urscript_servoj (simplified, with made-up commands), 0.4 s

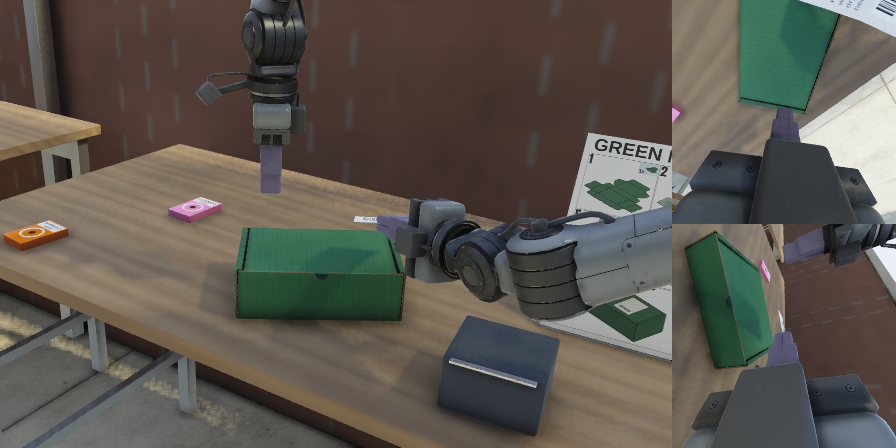R joints -20 25 -54 99 40 8 -72, 348 -65 173, 94 30 -17, 20 -5 98, 0. L joints 84 14 -119 84 -60 -3 64, 470 80 190, 0 0 -100, -99 11 0, 0. Torso joints 630. Base. Camera -460 188 525, 90 -20 -39, -20 -98 5
right: servoj([-0.3417, 0.4278, -0.9406, 1.7358, 0.6993, 0.1385, -1.2530])
right: rq_move(255)
left: servoj([1.4617, 0.2480, -2.0704, 1.4704, -1.0401, -0.0594, 1.1218])
left: rq_move(255)
set_torso([0.630])
set_base([0.000, 0.000, 0.0000])

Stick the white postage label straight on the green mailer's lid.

right: servoj([-0.1368, 0.3358, -0.9430, 1.5191, 0.5205, 0.1388, -1.1810])
left: servoj([1.4349, 0.0650, -2.0410, 1.2456, -1.0777, 0.0148, 1.0874])
